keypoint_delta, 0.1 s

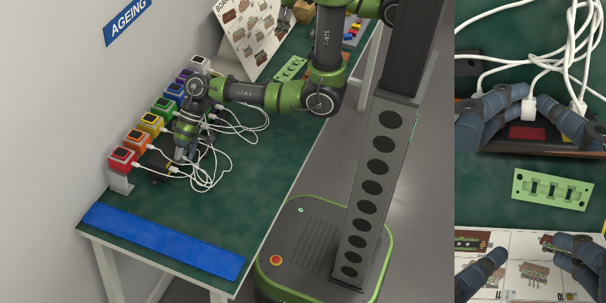R 195 1135 1698, -7 100 2, -29 0 -96, 46, tips 0 -32 146, 12 31 147, -12 31 147. L -128 1248 1174, -9 99 4, -44 0 -90, 8, tips 0 13 145, 12 -9 146, -12 -14 147. Base. Camera 1292, 0 72 69, 100 0 0

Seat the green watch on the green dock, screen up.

R500500500499500496502500504t500500500i500500500m500499500 L491498504503500508496500494t500485493i500512495m500513495 B500500500
